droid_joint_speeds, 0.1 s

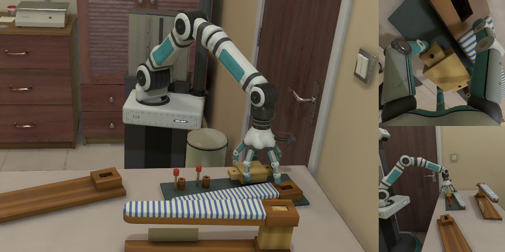R joints -42 35 79 -3 60 112, 551 422 857, 10 4 -99, 35 -94 0, 108, tips 0 -54 146, 89 -29 145, 43 50 148, -44 50 147, -89 -29 145. Torso joints 502. Base. Camera 1856 264 1629, -90 -5 -44, -9 99 6

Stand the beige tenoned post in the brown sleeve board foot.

[0.05, -0.12, -0.03, 0.04, 0.13, -0.02, 0.41, 0.000, 0.000, 0.000, 0.000, 0.000, 0.000, 0.000, 0.000, 0.000, 0.000, 0.000, 0.000, 0.000, 0.000, 0.000, 0.000, 0.000, 0.000, 0.00]
